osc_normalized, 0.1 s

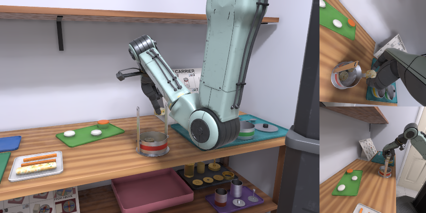R 433 -216 173, -27 -21 -94, 67 -74 -3, 16, tips 20 32 149, 20 82 150, 9 53 80, -13 50 71. Base. Camera -114 542 433, 56 -79 -26, -82 -58 1

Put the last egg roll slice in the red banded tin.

[0.001, 0.000, -0.138, 0.000, 0.000, 0.000, 0.98, 0.000, 0.000, 0.000, 0.000, 0.000, 0.000, 0.000, 0.000, 0.000, 0.000, 0.000, 0.000, 0.000, 0.000, 0.000]
